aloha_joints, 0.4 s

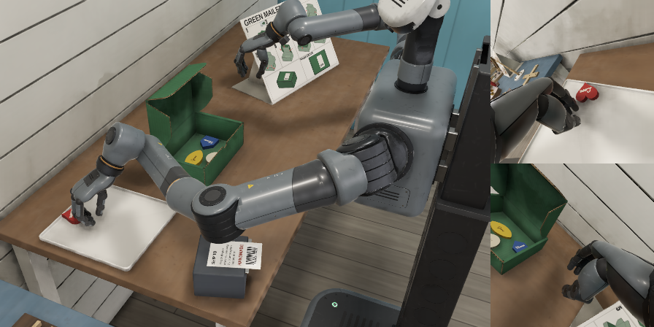R joints 19 98 -15 129 73 -54 41, 542 -301 955, 6 2 -100, 98 18 6, 31, tips 17 23 123, 26 70 124, 6 71 125, -15 71 121. L joints 60 49 -63 78 41 -85 96, 711 303 815, 0 -2 -100, -59 -81 2, 9, tips 17 -34 124, 25 -59 125, 6 -59 125, -14 -59 121. Torso joints 544. Base. Camera -11 1026 1682, 32 -74 -60, -92 -40 1
[1.045, 0.864, -1.093, 1.355, 0.710, -1.483, 1.671, 0.09, 0.017, -0.034, 0.124, 0.025, -0.059, 0.125, 0.006, -0.059, 0.125, -0.014, -0.059, 0.121, 0.329, 1.714, -0.268, 2.259, 1.282, -0.936, 0.720, 0.32, 0.017, 0.023, 0.123, 0.026, 0.070, 0.124, 0.006, 0.071, 0.125, -0.015, 0.071, 0.121, 0.544, 0.000, 0.000, 0.000]

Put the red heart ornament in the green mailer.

[1.065, 0.868, -1.074, 1.327, 0.777, -1.418, 1.504, 0.65, 0.017, -0.005, 0.124, 0.028, -0.088, 0.125, 0.006, -0.088, 0.125, -0.016, -0.089, 0.121, 0.329, 1.713, -0.269, 2.259, 1.282, -0.936, 0.720, 0.33, 0.016, 0.023, 0.123, 0.026, 0.070, 0.124, 0.006, 0.071, 0.125, -0.015, 0.071, 0.121, 0.544, 0.000, 0.000, 0.000]
